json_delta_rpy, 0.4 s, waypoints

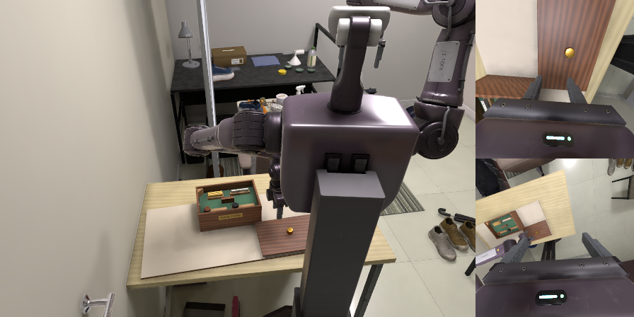R 476 -122 1457, 0 0 -100, 0 -100 0, 110. L 268 137 929, 0 0 -100, -97 -25 0, 50. Base. Camera -655 174 1878, 80 10 -60, 10 -99 -3

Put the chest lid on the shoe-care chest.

{"right": {"position": {"x": 0.0, "y": -0.8, "z": -0.3}}, "left": {"position": {"x": -22.0, "y": -55.7, "z": -57.8}, "rotation": {"roll": -0.1, "pitch": 0.2, "yaw": 0.6}}}
